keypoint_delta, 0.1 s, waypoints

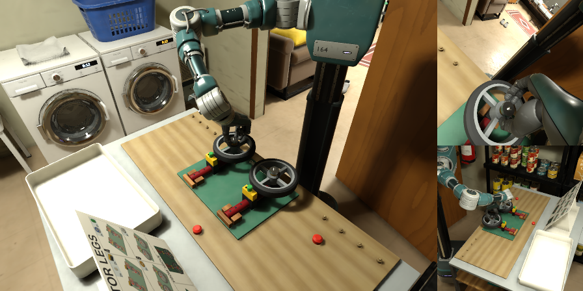R 24 597 753, 0 100 0, 66 0 76, 32, tips 15 23 124, 23 70 125, 6 70 126, -10 40 66, -21 39 59. Base. Camera 703, -3 64 77, 100 5 0

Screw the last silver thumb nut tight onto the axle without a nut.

R501500499505501509493501493t500505500i500496500m500494499r500500500l500500500 B500499500
